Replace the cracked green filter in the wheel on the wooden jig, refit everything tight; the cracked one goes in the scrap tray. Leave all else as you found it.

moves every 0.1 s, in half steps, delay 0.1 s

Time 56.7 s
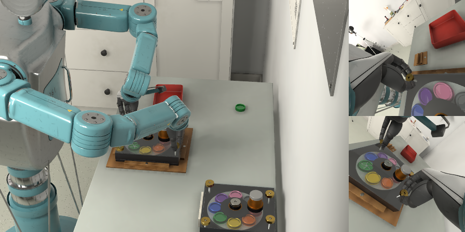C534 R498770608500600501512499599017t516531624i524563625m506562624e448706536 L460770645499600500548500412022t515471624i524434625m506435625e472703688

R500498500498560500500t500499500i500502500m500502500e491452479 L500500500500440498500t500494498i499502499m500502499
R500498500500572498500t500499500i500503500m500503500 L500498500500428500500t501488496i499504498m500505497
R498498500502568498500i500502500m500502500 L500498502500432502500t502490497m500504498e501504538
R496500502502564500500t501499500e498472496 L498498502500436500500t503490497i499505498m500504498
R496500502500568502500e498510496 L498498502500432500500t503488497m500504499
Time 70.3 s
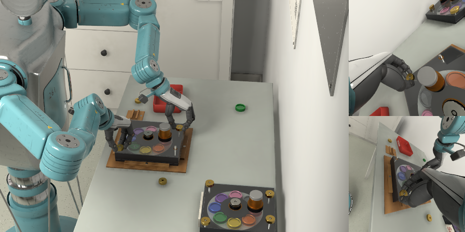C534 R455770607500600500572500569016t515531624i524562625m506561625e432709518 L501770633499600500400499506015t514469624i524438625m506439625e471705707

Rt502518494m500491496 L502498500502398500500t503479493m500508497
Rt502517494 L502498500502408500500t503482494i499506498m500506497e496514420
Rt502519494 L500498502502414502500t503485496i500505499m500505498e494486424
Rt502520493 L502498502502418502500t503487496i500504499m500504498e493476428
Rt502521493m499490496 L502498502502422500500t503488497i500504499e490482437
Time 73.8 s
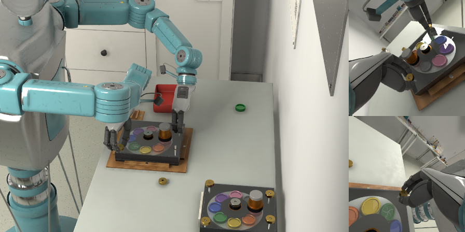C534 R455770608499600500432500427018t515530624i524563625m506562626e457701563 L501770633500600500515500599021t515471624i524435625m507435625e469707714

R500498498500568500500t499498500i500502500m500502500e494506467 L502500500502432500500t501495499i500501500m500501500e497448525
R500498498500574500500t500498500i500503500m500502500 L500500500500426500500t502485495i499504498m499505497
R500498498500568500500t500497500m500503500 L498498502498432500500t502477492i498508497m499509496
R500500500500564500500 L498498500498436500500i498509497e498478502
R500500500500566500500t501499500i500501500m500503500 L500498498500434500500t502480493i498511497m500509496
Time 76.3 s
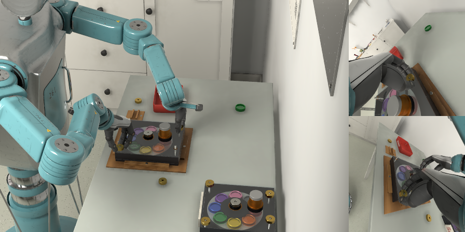C534 R455770607501600500572499570020t515529624i524565625m506564625e431711518 L501770633500600500490500400020t514471624i524436625m506437625e468709671

Rt502522492i499490497m499491496 Lt501502500i500496500m500496500
Rt503522492i499490496m499491496 Lt501503500
Rt503522492i498489496m500490496
R502498502500494500500t503521493i498490497m500492497 L500500500500506502500m500499500
R500500502500470502500t503519494i498491498m500493498 L500498500500530500500
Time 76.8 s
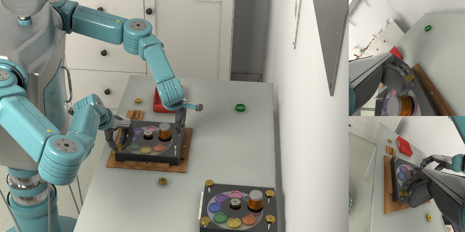C534 R455770607501600500571500570015t515532624i524563625m506561624e431711517 L501770633500600500490500401027t515474624i524432625m506433625e468709671

R500500502498444502500t502518494i499492498m500494498 L502498500500556500500e512480535
R500500502500430500500t502517495 L502498500500570500500e513468543
R500500500500426500500t502515495i499492498m500495498 L500500502500572500500
R500500500500426500500t502514496i499493498 L498500500500574500500
R500500500500426500500t501512496i499494498m500496498 L500500500500576502500e509474555
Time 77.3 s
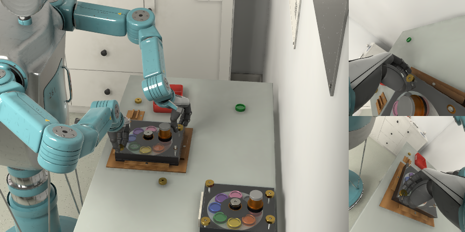C534 R455770607500600500532500595016t515532624i524563625m507562624e432702517 L501770633500600500446500416027t515475624i524432625m506432625e471704680

R500500500500420500500 L500500500500578502500
R500500500500414500500 L500500500498584500500
R498500502500402502500t501513496i499492498m499495498 L500500500498594500500
R498500502500392502500 L500500502500606500500
R498500500500386500500 L500498500500612500500
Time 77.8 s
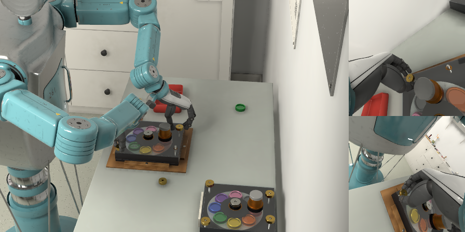C534 R455770607500600500451500587016t516532624i524564625m506562624e440702525 L501770633500600500401500485027t515475624i524432625m506432625e472698697

R498500500500384500500e555508586 L500500502500614502500e485478587
R498500500500392500500 L500500502500606502500
R498500500500402500500 L500500502498596500500e487472542
R498500500500418498500 L502498500498580500500
R498500498498432498500e521490554 L502498500498568500500
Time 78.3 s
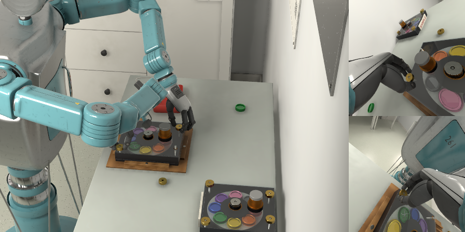C534 R455770608499600501401499511016t516532624i524563625m506561624e452705545 L501770634500600501430499572027t515475624i524432625m506432625e469693715

R498500498498438498500 L502500498500560500500e499482496
R500500498498442498500 L502498498500556500500e501516504
R500500498500444498500 L502498498500554500500e500558516
R500500498500440498500 L500500500500560500500t500499500e498586516
R500500498500430498500 L498504502500572500500t501494499i500502500m500502500
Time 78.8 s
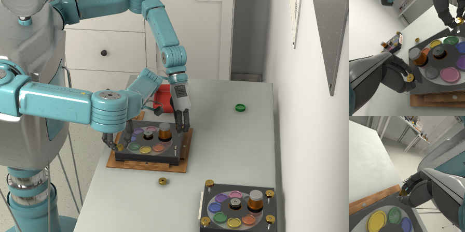C534 R455770608499600501409500458016t516531624i524563625m506561624e456704557 L501770633500600501475499597027t515475624i524432625m506432625e468694717

R500500498498428498500t500510497i499495498m500497499 L498502502500574500500t500496500i500503500m500503500
R500502498498454498500t500503500i500499500m500499500 L498502498498548500500t500496500i500504500m500504500
R500500498500494500500t500499500i500501500m500501500 L500502498500508500500t500497500i500504500m500504500
R500500498500538500500t500499500i500501500m500502500e498500484 L502502500502464498500t500496499i500502499m500501499
R500498498500568500500t500499500i500502500m500502500 L502500500502432498500t501491498i499503499m500503499
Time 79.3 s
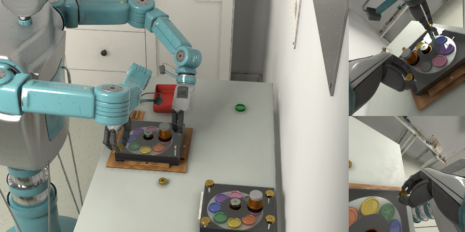C534 R455770608500600500428500430019t515529624i524564625m506562624e457703563 L501770634500600500510500600019t515470624i524437625m506436625e469707714

R502498498500576500500t501498500i500503500m500503500 L500498500500426500500t501487496i499505498m500504498
R502500498500572500500i500503500 L500498498498430500500t502487496i498506498m500505498e496466513
R500500500500570500500t501498499 L498500498498430500500i499507498e494506515
R500500502500572500500t500499500m500502500 L500498498498426500500t502487496i499508498m500506498e495532511
R500502500500578500500t500499500i500501500e478502438 L502498498500420500500
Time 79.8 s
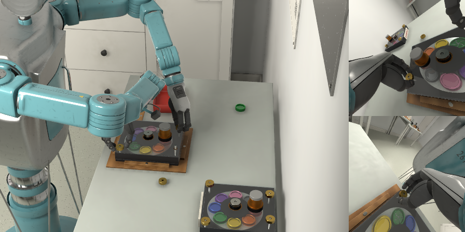C534 R455769608500600500401500488025t516527624i524567625m506565624e455704553 L501770634500600501449499586016t515467624i524437625m506437624e468699720

R500500498502584500500m501502500 L502498498500414500500
R500498498502594500500m501502501e464498424 L502498498500404498500
R500500500500606500500 L502498500500392498500
R502500500500612500500 L504498499500384498500e517524413
R500500498500614500500t499499500e444484420 L504498499500382500500e515512399
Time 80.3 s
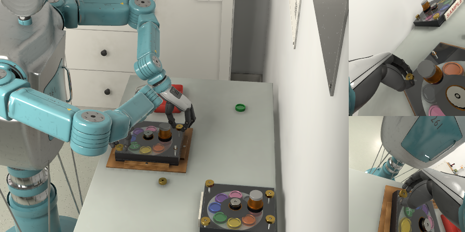C534 R455770608500600500426500567027t516526624i524568625m507568625e447704535 L501770634499600500402499518015t515468624i524437625m506438624e469707712

R500500500502608500500 L502498500500390500500
R500500500502598500500 L502498500502400500500
R500500500500586500500e470468468 L500498502502412500500e498506420
R498498500500578500500e475490475 L500498502502420500500e499478428
R498500502502574500500 L500498502502424500500e497470432
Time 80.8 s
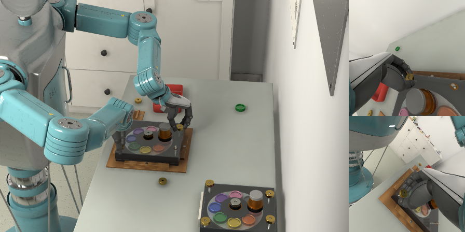C534 R455770607501600499505501600028t515525624i524568625m507568625e435699520 L501770633500600499424499435016t514469624i524438625m506438624e471711690

R498500502502574500500e478542483 L500498502502424500500e494476436
R500500502500574500500 L500498502500426502500e489488443
R502502500500574500500t501505499i499498499m500498499 L500498502500428500500
R504502501502564500500t500503500i500497500m500496500 L500500502500436500500t502490497i499503499m500503499
R504500501502538498500t500504500i500496500m500495500 L500500502500464500500t500498500i500501500m500501500
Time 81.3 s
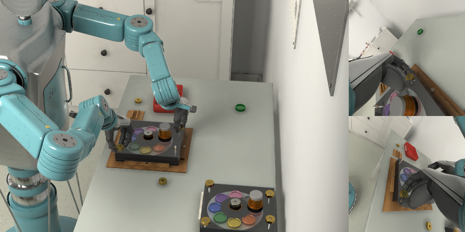C534 R455770607500600499564501577025t515527624i524567625m507567625e431707517 L501770633500600500480500402016t515469624i524438625m506438624e469707674

R502500502500504498500 L500500502500498502500t500501500i500499500m500499500
R500500500500468500500t500503500i500497500m500497500 L500498502500532500500t500501500i500499500m500498500
R500500500500442500500i499500500m500499500 L500498500500558500500t500501500i500498500m500498500
R500500500500430500500t501506498i499498499m500497498 L500498500500570500500t500502500i500497500m500497500e516474544
R500500500500426502500t501510497i499495499m500496498 L500498500500574500500
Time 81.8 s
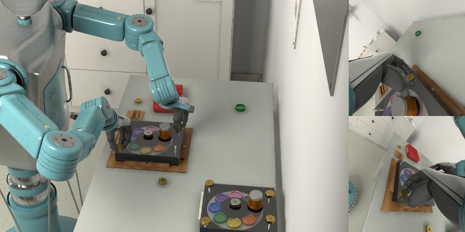C534 R455770607500600500550500587019t515530624i524564625m507563625e431707516 L501770633500600500463500407021t515472624i524436625m506436625e469707675

R500500500500426502500t501511497i500494499m499495498e527440521 L500500502500572500500t500502500
R500498500500426500500t500512497i499494498m499494498 L498500502500572500500t500501499
R500498500500424498500e523504523 L500500500500578500500
R500498500500416500500t500513496i499492498m500493498 L500500498500584502500t500501500i500499500m500499500
R500500500500402500500 L500500500500594502500i500498500m500498500e500474579
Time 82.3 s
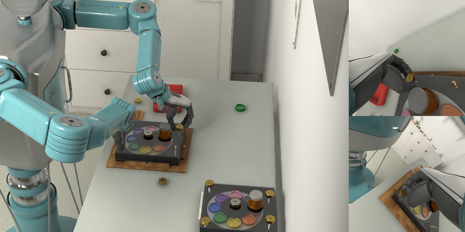C534 R455770607501600500485500599016t516532624i523563625m506562625e436698520 L501770633500600500412500452025t514474624i524434625m506434625e472701689

R498500502500392500500t499512496 L500500502500606500500t501501501
R498498502500384500500 L500500502500614500500i499499500e489476592
R498500500500384502500 L500502500500614502500
R500500500500392500500e547502585 L500500500498606500500m500500501e484476567
R500498500500404500500 L500498500498594500500
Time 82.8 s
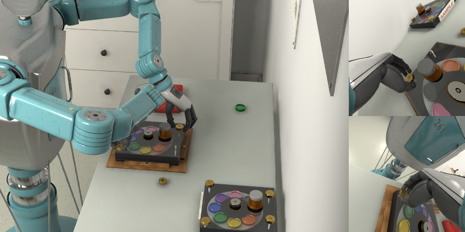C534 R455770608499600501410499543015t515531624i524562625m506561625e448705537 L501770633500600501411499545028t515475625i524432625m506432625e470695710

R500498500500420498500t500512497i499495498m500495498 L500498500500578502500
R500500500500432498500e521492552 L502500500500566502500
R500500498498440498500t499511497 L502500500498560500500
R500500498498444498500t499507498i499497499m501497499 L504498499498556498500e501510504
R500500500500448500500 L502498500500552498500e500552516
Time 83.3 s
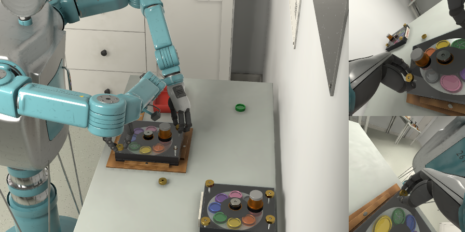C534 R455770608500600500402500478016t515531624i524562625m506561625e455704553 L501770634500600501456499590028t515475625i524432625m506432626e468688715

R500500500500446500500 L500500500500556500500t500497500i500502501m500502500e498582518
R500500500500434500500t500508498 L500502502500568502500t500496499i500500501m500502499e500590500
R500500500500426498500t500507498 L498504502500576500500t500498500i500501500m500502500
R500500498500448500500t500503500i500499500m500499500 L498504498498554500500t500495500i500505500m500505500
Rt500499500i500501500m500501500 Lt500496499i500503499m500502499
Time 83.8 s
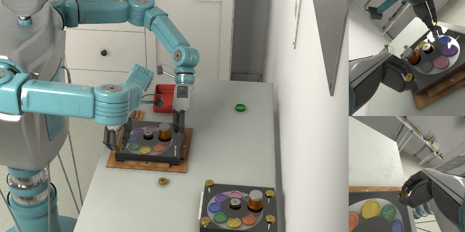C534 R455770608500600500429500429017t515531624i524563625m507562625e457702562 L501770634500600500511500599023t515472624i524433626m506434625e469705716

Rt500499500m500501500 Lt500499500i500502500m500502500
Rt500499500i500502500m500502500 Lt500497499i500502499m500502499
Rt500498500i500503500m500503500 Lt500491498i500505499m500505499
Rt500497500i500503500m500504500 Lt501485496i499508498m500507498
Lt501484495m500507497
Rm500503500 Li499507498
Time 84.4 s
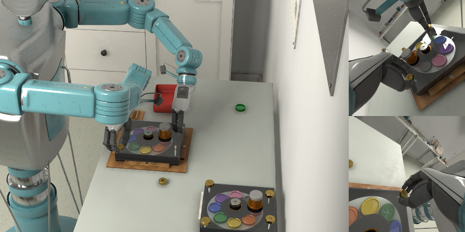C534 R455770607499600500432500427024t514527624i524566625m507566625e457702563 L501770633500600500515500599017t515469624i524438625m506438625e469707714

R500500500500516500500i500501500 L500498500502484500500t501490497i499504499m500504498
R500498500500548500500i500501500m500501500e497502480 L500498500502452500500
R500498500500572500500 L500498500500428498500t501491498e495444527
R500498500500574500500i500501500 L500498500498428498500t501490497i499505498m499505498
R500500500500566500500 L500500500498434500500t501488497i499506498m499506498e496472513
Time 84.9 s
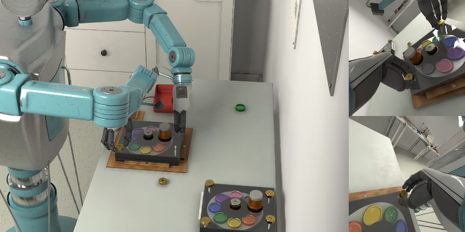C534 R455770607500600500414500450027t514526624i524567625m507569626e457702559 L501770634501600501486499599016t515469624i524437625m507437625e468701718

R500500500500566500500 L500500500500432502500t501487496i499507498e496518513
R500500502500572500500 L500500500500424502500t502486496m500507498
R500500500500580500500e478504440 L502500500500418500500t502487496
R500500498500586500500 L502498498500412498500t502488496
R500500498500596500500e462498422 L502498500500402498500t501489497m500506498
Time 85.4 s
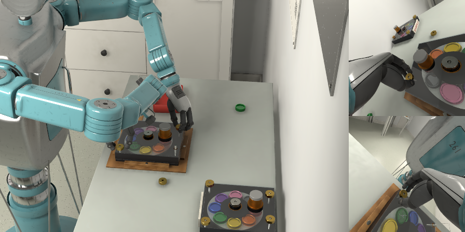C534 R455770608500600500401500513028t514526624i524568625m507569626e453704546 L501770634499600501429499571016t515468624i524437625m506438625e468702719

R500500500500608500500 L502500500500390500500
R500500500502614500500e445488414 L502500500500384500500t501490497i499506498m500505498
R500500500502614500500 L502500500500384498500t501490497i499505499m500504498e512520404
R500500498502606500500 L502498500500392498500t501491497i499504499e506514406
R500500500500594500500 L500498500502404500500m500503499
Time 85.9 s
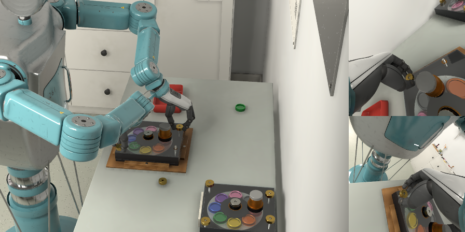C534 R455770607500600499453501588028t514526624i524568625m507569626e441702526 L501770633499600500402499482016t515469624i524438625m506438625e471708701

R500498500500584500500 L500500502502414500500e497510426
R498498502502576502500e473502475 L500500502500422500500t502489498m500504499e497486432
R496500502502574502500 L500498500500426500500t502488497i499505499m500505498e496470436
R500500500500574500500 L500500500500428500500t502491498i499503499m500503499e494476436
R502500500500574498500t501500500m500499500 L500500502500428500500t502492498e491488443
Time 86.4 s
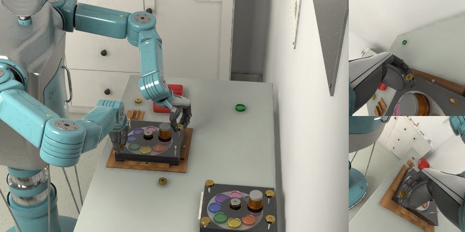C534 R455770607500600500526501596028t514526624i524568625m507569626e433700518 L501770633500600500442500419016t515469624i524438625m506438625e471708682

R502502502500574498500t501505499i500499500m500497499 L500500502500428500500
R504502501502560498500t501502500m500498500 L500500500500442500500t501496499i500502499m500502499
R502500502502532500500t500504500i500496500m500495500 L500500500500470500500t500499500i500501500m500501500
R500500500500496500500 L500500502500506500500t500501500i500499500m500499500
R500500500500460500500t500503500i500496500m500496500 L500498500500540500500t500501500i500498500m500498500
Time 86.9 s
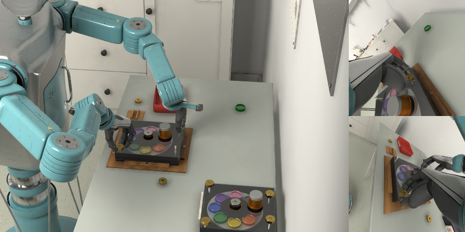C534 R455770607500600500571500570023t515528624i524567625m507566625e432710518 L501770633500600500490500401017t515470624i524437625m507437625e468708671

R500500500500438500500t500501499i500501500m500499499 L502498500500562500500t500502500i500498500m500497500e513478539
R500500500500430500500t500505499i499499500m500497499 L502498500500570500500t500502500i500497500m500497500
R500500500500428500500 L500498502500572500500t500503500i500496500m500496500
R500498500500428500500t500506499m500496499 L500500500500572500500m500497500
R502498500500428500500 L500500500500572500500e508474549
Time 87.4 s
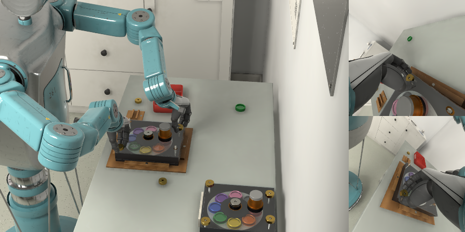C534 R455770607500600500529500596018t516531624i523564625m507564625e433700517 L502770633500600500443500418025t515473625i524433625m507433625e471704680

R502500500500424500500t499507498i500498499m500496498 L500500500500576500500
R500500502500416500500t499509497i500496498m499495497 L500500500500582500500
R500500502500402502500t498510497m499494497 L500500500500594502500e500474581
R500498502500390502500t498511496i499495498m500493497 L500500502500606502500
R498498502500384500500t498512496i499495499 L500500502500614502500e490476594
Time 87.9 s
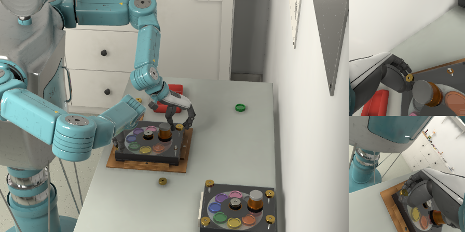C534 R455770607501600500467501595017t517532624i523563624m506563625e440700525 L501770633500600501405500468028t515474625i524432625m507432625e472697696

R498498502500382500500m500492497 L500500500498616500500
R498498500500392500500e547506587 L500500500498606500500e484476565
R498498500498404500500 L500500502498592500500
R498498500498420500500 L502498502500576500500
R498498500498432500500e521496554 L502500500500566502500
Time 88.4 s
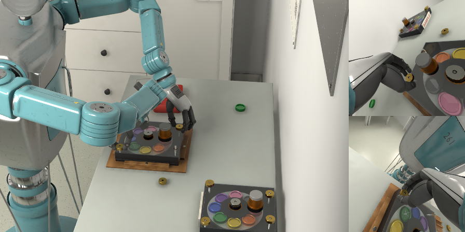C534 R455770607500600501402500518016t516532624i523563625m507563625e452704545 L501770633500600501426499567028t515474625i524432625m507432625e469691715

R498498500498440500500 L502498500500558502500
R498498500498444500500 L502498498498554500500e499514508
R498498500498446500500 L502498498498552498500e499556522
R498498498500444498500 L500502500500556500500t500498500i500503500m500503500e499584520
R498498498500434498500t497513496m500493498 L500502502502566500500t500494499i499502500m500502499e500590502
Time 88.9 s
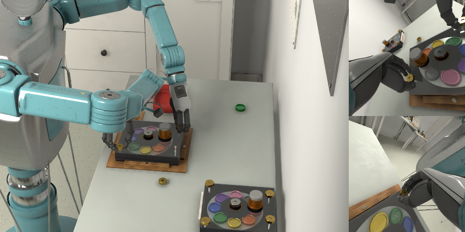C534 R455770608499600500406499465016t516531624i523563625m507563625e456703557 L502769633500600500469500595028t515474625i524432625m507432625e469692716

R498500498498426500500t498510497i500497499m500495498 L498504502500574500500t500496500m500503500
R498500500498448500500t499504499i500499500m500498499 L496502501498554500500t500499500m500501500
R498498498498482500500t501500500i500501500m500500499 L498500498498518500500t500496499i500502500m500502500
R498498498500526498500t501499500i500501500m500501500e498498488 L500500498502472498500t501490497i500506499m500505498
R500498498500562498500t500499500i500502500m500502500 L502500500502436498500t501485495i499508498m500507497e495450527
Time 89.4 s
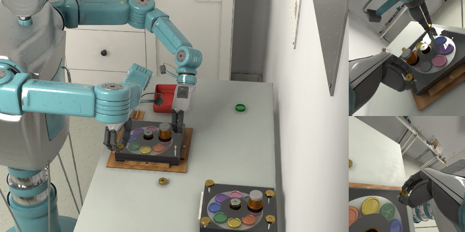C534 R455770608499600500431500428018t516530624i523563625m507563625e457702563 L501770633500600500514500599021t515471624i523434625m506435625e469707714

R500498498500574500500t500498500i500503500m500503500 L500498500500426498500t501486496
R500498498500570500500 L500498498498432500500i499506498
R500500500500566500500i500501500 L500498498498436500500t502487496i499507498e498470502
R502500500500564500500i500499500 L500498498500434500500m499505499
R502500498500564500500i500499500e484500452 L500498498500432500500t503486496
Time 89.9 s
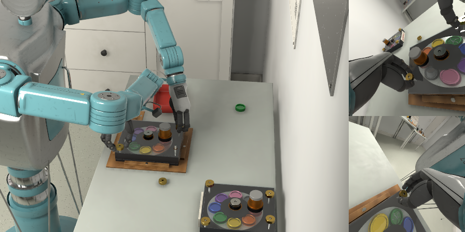C534 R455770608500600500403500478024t516527624i523566625m507567625e455703554 L501770634500600501458499591016t514468624i524437625m507437624e468695718

R500500498500572500500t500499500i500501500m500501500 L500498498498426500500
R500500500500582500500t499499500 L502498498498416500500
R500500500502596500500i500502500e462498422 L502498498500402500500
R500500498502608500500t499499500m500501500 L502498498500390500500e517522427
R500500498500614500500 L502498498500384498500
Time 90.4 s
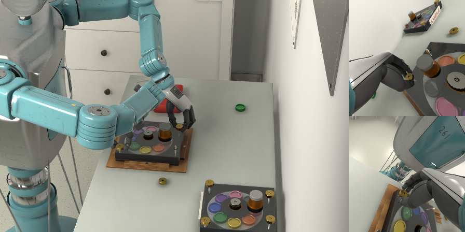C534 R455770608500600500407500538025t516527624i524567625m507567625e449704538 L501770634499600500413499550016t514468624i524437625m506438625e470700713

R500500498500614500500e444480424 L504498499502384498500e512524402
R500500500502604500500 L502498500502394500500
R500500500502592500500t500499500 L502498500502406500500
R500500500502580500500 L502498502502416500500e495520430
R498498500502572502500e477494477 L502498502500424500500e494508436
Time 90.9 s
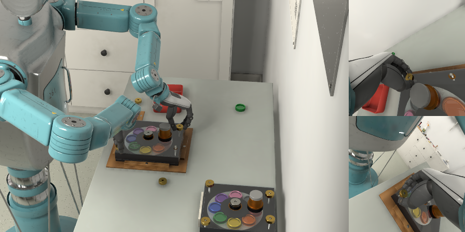C534 R455770607501600499487501599027t515526624i524568625m507568625e437698521 L501770633500600500413500450016t514469624i523437625m506438625e472707692

R496500502500570502500e473540475 L502498502500426500500t505485495e492498440
R500502502500572500500 L500498502502426502500e490486439
R502502500500576500500t500502500i500498500m500498500 L502498502502426502500
R504500499500574500500t500503500i500501500m499499500 L502498502500426500500
R504500501502562498500t500500501 L500500502500438500500t502491498i499504499m500503499
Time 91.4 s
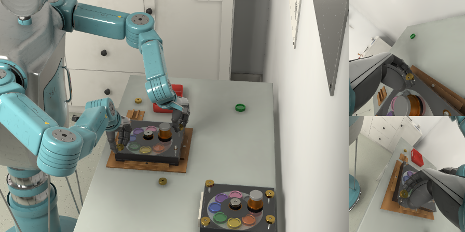C534 R455770607500600499544501590028t515525624i524568625m507568625e431705516 L501770633500600500457500410016t515468624i524437625m506438625e470707676

R502500502502534498500t500504500i500497500m500496500 L500500502500466502500t500499500i500501500m500501500
Rt500504500i500497500 Lt500501500i500499500m500499500
Rt500505500i500497501m500496501 Lt501501500i500498500m500498500
Rt500499500i500497501 Lt501501500i500498500m500498500
Rt500502499i500501500m500499500 Lt501502500i500497500m500497500
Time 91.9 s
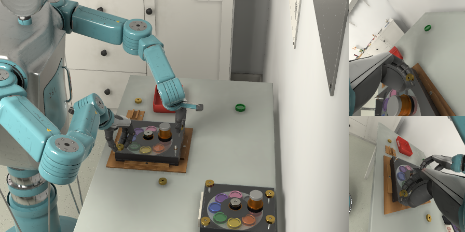C534 R455770607500600500572500569020t515529625i524565625m506564625e432711518 L501770633500600500490500400020t514471624i524436625m506437625e468709671

Rt500508498i500499499m500497498 Li500499500
Rt501514496i499496498m500495497
R502500500500498500500t501516495i499494498m500493497 L500500500500502500500t500501500i500499500m500498500
R502500500500478500500 L500498500500522500500t500502500
R500500500500452500500 L502496500500548500500e512478531
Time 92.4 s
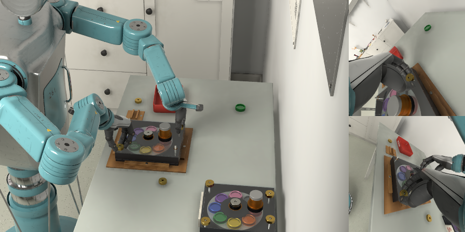C534 R455770607500600500571500570017t516531624i523563624m507563625e431711518 L501770633499600500490500401024t515473624i524433625m506434625e468709671

R500500500500434500500 L502498502500566500500i500499500m500499500e515462540
R500500500500426500500t500514496 L500500502500572500500
R500500500500424500500 L498500500500574500500
R502500500500424500500 L498500500500574500500
R502500500500422500500 L500500500500578500500
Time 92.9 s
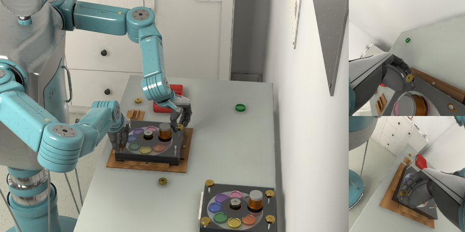C534 R455770607500600500524500597016t516532624i523563624m507563625e433700517 L501770633500600500438500421027t515474624i524432625m506432625e471703681

R500500502500418500500 L500500500500582502500
R500500502500408500500 L502500500500592502500
R500500502500394500500 L502500500498602500500e497476589
R498500502500384500500 L500500502498610500500
R498500500498382500500 L498500502500616502500e486478593
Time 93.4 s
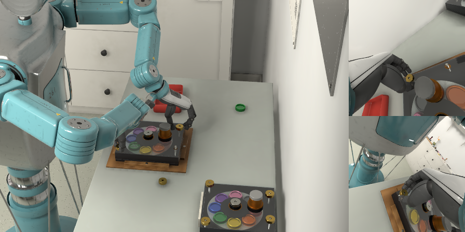C534 R455770607501600500448500585016t517532624i523563624m507563625e441703527 L502770633500600501401500489027t515474624i524432625m506432625e472697699

R498500500498388502500 L500500502500610500500
R498498500498398502500e543500583 L500500500498598500500e486474550
R498500500498414500500t498513496m499493497 L502500500498584502500
R498500500498428498500 L502498500500570502500
R498500500498438498500e516494546 L502498500500560500500
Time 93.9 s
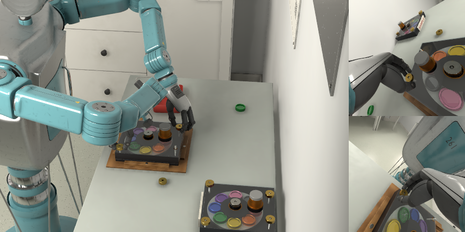C534 R455770608500600501400499509016t517532624i523563624m506563625e453705547 L501770633500600501432499573027t515474624i524432625m506432625e469691715

R498500498500442500500 L502498500500556498500e500500500
R498500498498444500500 L504500499498554498500e500542514
R498500500498444500500 L500502500500554500500t500498500i500501500m501501500e499574520
R498500500498436498500 L498502500500564502500e499590508
R498500498500424498500t498513496i500496499 L498502502500576502500t501493499i500503500m500503500
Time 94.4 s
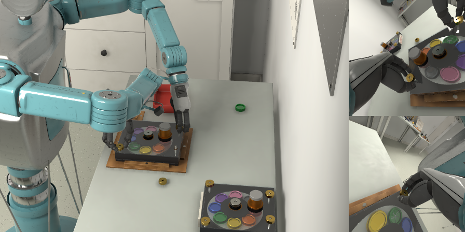C534 R455770608499600501409500459016t516532624i523563624m506563625e456703558 L502770633501600501476500597027t515474624i524432625m506432625e468696717

R498500498498438500500t499506499i500498500m500497499 L498502500498562500500t500496500i500504500m500504500
Rt500499500i500501500m500501500 Lt500497500i500504500m500504500
R498498498500514500500 L500500498500486498500t500501500i500499500m500499500
R500498498500554498500t500499500i500502500m500502500e495502474 L502500500502446498500t500495498i500501499m500501499
R500498498500574500500t500499500i500503500m500502500 L502500500502426500500t501489497i499504499m500503498e497440521
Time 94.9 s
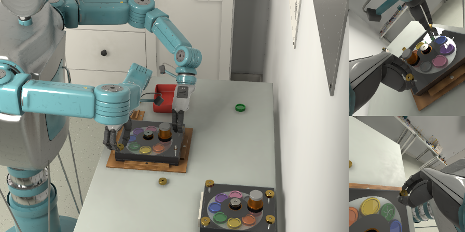C534 R455770608499600500428500431019t516529624i523564624m506564625e457703562 L501770633500600500510500600020t515471624i524436625m507436625e469706715

R500498498500574500500t500498500m500503500 L498498500500426500500t501486496i499506498m500506498e496446517
R500500498500568500500i500501500m500502500 L496498499498432500500e496484515
R502500500500570500500i500499500 L498500496498430500500t503487496i499507498m499505498e496524513
R500500500500576500500 L500498498498422500500
R498500498500582500500t500499500i500501500m500501500e476504439 L500498498500416500500
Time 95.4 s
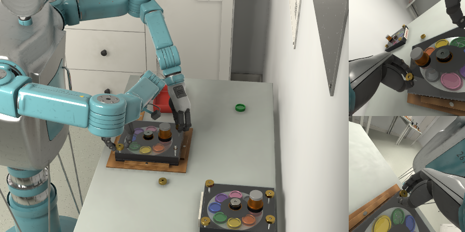C534 R455769608500600500401500488024t516527624i523566625m506567625e455704552 L501770634500600501449499586016t513468623i523437624m506437624e468700720

R500500498500588500500t500498500i500502501 L499498496500410500500m500505499
R500500500500598500500t499498500e460498422 L501498496500398500500
R500502500500610500500 L501498496500386498500
R500500498502614500500i500501500e443486415 L502498498500382498500e516526405
R500500498502612500500m500501500 L502498498500384500500e512514400
